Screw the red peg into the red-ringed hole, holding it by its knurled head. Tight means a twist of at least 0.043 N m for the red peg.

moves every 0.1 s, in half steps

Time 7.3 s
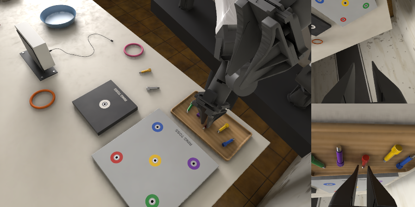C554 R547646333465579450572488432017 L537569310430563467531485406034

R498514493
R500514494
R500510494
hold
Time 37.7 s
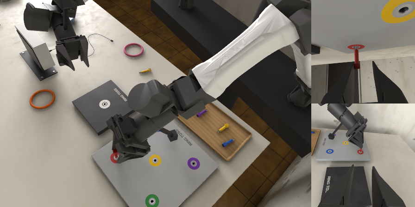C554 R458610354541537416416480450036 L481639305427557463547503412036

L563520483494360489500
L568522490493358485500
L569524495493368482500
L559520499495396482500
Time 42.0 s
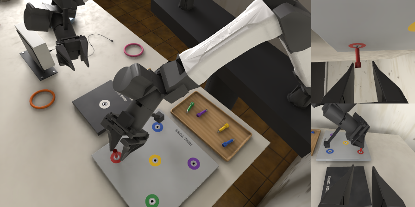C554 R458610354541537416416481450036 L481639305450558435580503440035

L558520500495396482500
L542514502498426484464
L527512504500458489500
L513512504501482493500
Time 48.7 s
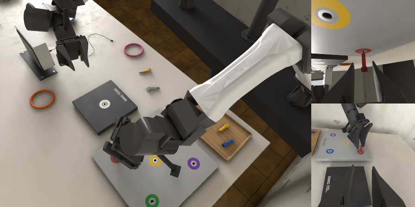C554 R458610354541537416416481450036 L480640308422560518479502402036

L476460441500386523500
L492470451502388518500
L505478457500388514500
L516486463500388508500
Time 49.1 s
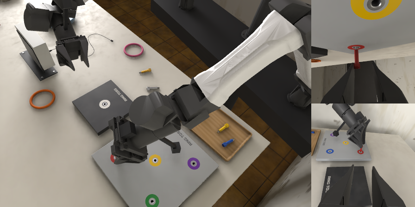C554 R458610354541537416416481450036 L480639305420557481525503403036

L531494466499386504500
L548508474497372497500
L565518485494358489500
L568520490493358485500
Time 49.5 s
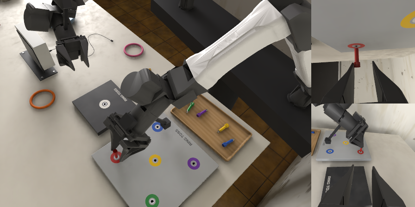C554 R458610354541537417416481450036 L481639305440557444570503429036

L569522495493368482500
L558518498495396482500
L542514499498426484464
L528514502500458489500
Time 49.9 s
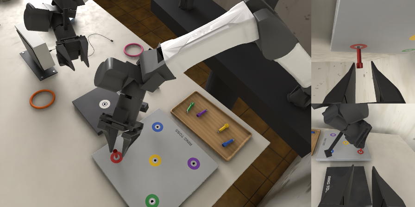C554 R458610354541537417416481450036 L482639306472558424594503467020

L514512505503482491500
L521514501498494487500
hold
hold
L521512498
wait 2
L485496504497542494500
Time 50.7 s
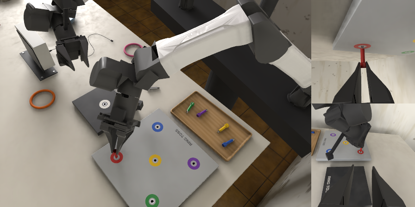C554 R458610354541537417416481450036 L481639307474559423596504471010

L455480509493582499500
L447476518490610502500
L444476524487622502500
L447474529485624507500
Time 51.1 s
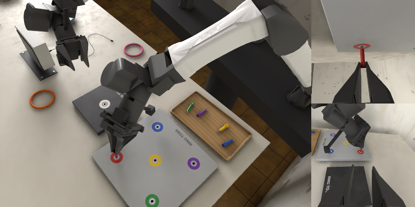C554 R458610354541537417416481450036 L480639306453559434582501443010

L451474533485622510500
L460478539489620511500
L471484541492618511500
L482490547494618509500
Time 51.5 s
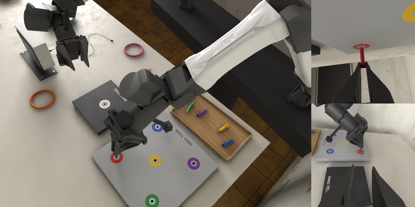C554 R458610354541537417416481450036 L479639308428558462546499411010

L494498552497622506500
L515512559504638501500
L536524563513652496500
L545524560517652494500
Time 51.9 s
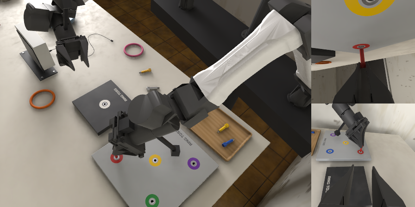C554 R458610354541537417416481450036 L479639308418557494506498400010

L548520554518638493500
L533510535513602493500
L514502511506556494525
L491492486501490499500
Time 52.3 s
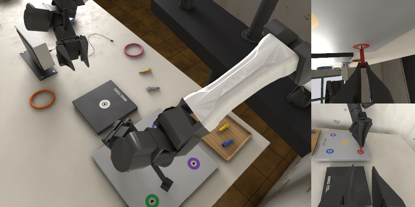C554 R458610354541537417416481450036 L479639309429557540450499413010

L474480464500432506500
L471476455502398510500
L464464443499384516500
L464456437499382521500
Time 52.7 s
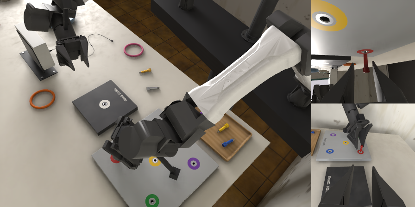C554 R458610354541537417416481450036 L481641309424560523473502404035

L475460440500386523500
L492470448500388517500
L508480455502388513500
L521490461500388508500
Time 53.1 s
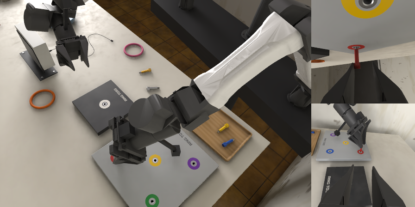C554 R458610354541537417416481450036 L480639305419557485520502402036

L533498466501386504500
L549510472497372497500
L565520482494358489500
L569522489493358485500
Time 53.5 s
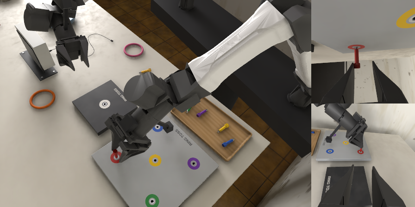C554 R458610354541537417416481450036 L481639305436557449564503423035

L571524493493368482500
L559518499495396482500
L541514504498426484464
L527512504500458489500
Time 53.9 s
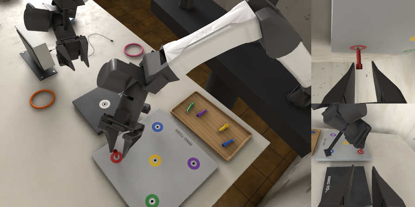C554 R458610354541537417416481450036 L482640306469558425593503465022

L517512505501482490500
L521512501
hold
hold
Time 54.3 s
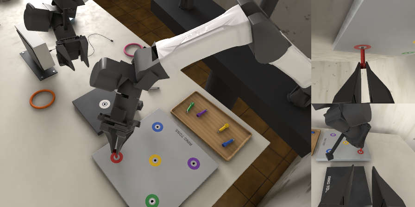C554 R458610354541537417416481450036 L481639307474559423596504471011

L484498502497542494500
L453482508492584500500
L445478514490612502500
L444476521486624503500
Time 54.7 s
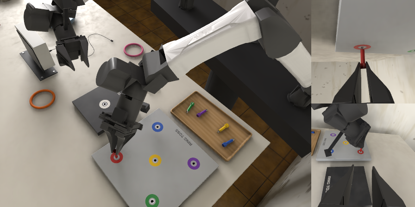C554 R458610354541537417416481450036 L480639306461559429588503453011

L447474526485622507500
L451472533483620512500
L460476539487618513500
L470482543492618511500
